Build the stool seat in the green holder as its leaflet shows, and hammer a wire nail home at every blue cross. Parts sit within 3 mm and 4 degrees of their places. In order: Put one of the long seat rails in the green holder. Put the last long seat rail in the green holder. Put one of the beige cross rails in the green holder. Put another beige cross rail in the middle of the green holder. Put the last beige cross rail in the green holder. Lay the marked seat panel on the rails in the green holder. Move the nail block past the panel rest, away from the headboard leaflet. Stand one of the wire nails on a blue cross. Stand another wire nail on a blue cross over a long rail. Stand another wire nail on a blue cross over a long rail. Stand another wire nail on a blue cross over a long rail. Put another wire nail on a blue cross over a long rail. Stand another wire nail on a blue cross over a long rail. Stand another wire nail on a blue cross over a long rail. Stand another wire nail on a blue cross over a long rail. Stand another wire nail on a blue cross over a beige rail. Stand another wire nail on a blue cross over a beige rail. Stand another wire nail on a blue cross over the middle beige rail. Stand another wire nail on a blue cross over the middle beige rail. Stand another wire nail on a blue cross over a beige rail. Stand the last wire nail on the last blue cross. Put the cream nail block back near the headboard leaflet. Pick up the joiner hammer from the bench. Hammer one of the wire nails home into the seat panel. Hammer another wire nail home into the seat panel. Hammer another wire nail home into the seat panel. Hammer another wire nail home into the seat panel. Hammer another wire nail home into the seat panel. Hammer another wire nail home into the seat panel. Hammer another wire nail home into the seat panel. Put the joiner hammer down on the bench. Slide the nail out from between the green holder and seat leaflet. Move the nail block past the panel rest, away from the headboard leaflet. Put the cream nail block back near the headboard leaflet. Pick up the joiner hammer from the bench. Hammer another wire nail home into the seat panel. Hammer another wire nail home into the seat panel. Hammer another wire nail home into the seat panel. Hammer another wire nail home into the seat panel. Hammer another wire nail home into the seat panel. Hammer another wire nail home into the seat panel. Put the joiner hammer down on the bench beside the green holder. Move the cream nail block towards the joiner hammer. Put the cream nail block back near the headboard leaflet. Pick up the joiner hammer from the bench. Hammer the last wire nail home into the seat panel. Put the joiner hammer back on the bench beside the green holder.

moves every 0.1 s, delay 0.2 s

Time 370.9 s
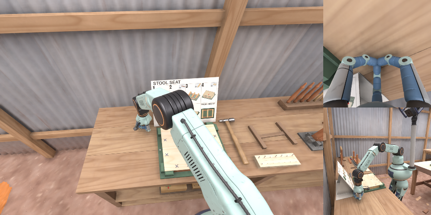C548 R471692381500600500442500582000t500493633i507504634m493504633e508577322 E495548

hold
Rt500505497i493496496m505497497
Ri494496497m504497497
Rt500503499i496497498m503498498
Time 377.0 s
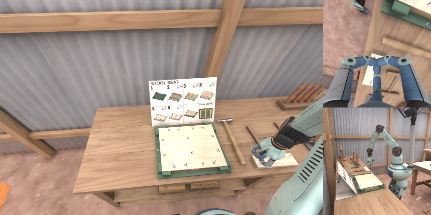C548 R618665321501600499514501599000t500494633i505503633m494504633e587526291 E495548

B500471500
B500469500
B499466500
B499465500
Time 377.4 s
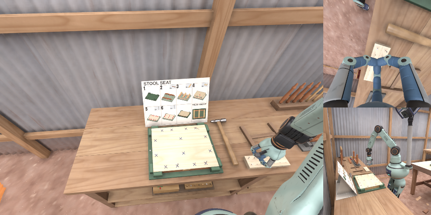C548 R618665321501600499514501599000t500494633i505503633m494504633e586526291 E495548

B499464500
B500463500
B500463500
B499464500
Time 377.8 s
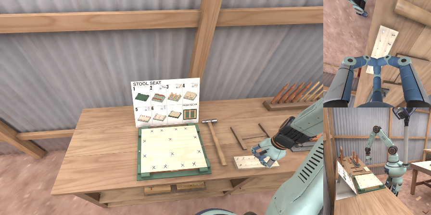C548 R618665321500600499514501599000t500494633i505503633m494504633e586526291 E495548

B499465500
B499467500
B500469500
B500472500
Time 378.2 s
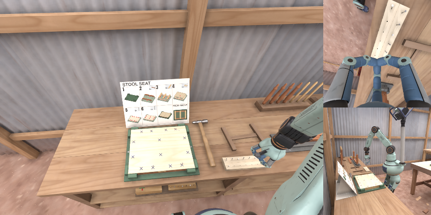C548 R618665321500600499514501599000t500494633i505503633m494504633e588526291 E495548

B500476500
B499479500
B499483500
B500488500
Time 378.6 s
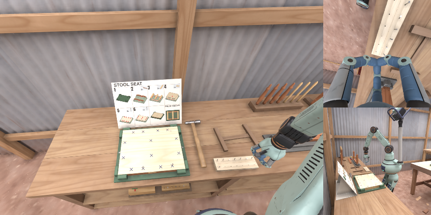C548 R618665321500600499514501599000t500494633i505503633m494504633e587526291 E495548

B500493500
hold
hold
hold
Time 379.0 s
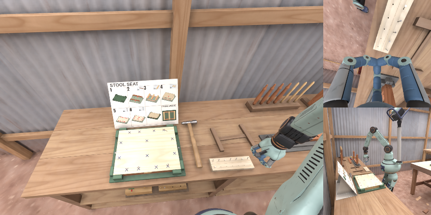C548 R618665321500600499514501599000t500494633i505503633m494504633e588526291 E495548

hold
hold
R500501499502500503500
R500502499505500506500
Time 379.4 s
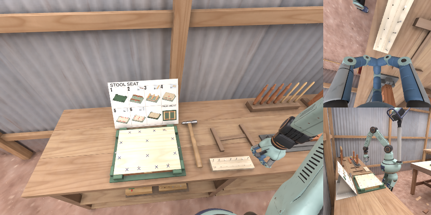C548 R618665321500600499514501599000t500494633i505503633m494504633e588526291 E495548

R501503499508500510500
R501504499511500512500
R501504500512500513500
R501504500512500514500
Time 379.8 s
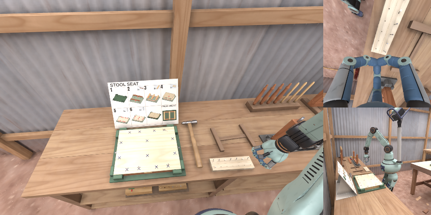C548 R618666320489599508514494599000t500494633i505503633m494504632e592527290 E495548

R501504500512500515500
R501504500513500514500
R501504499513500514500
R501505499513500514500
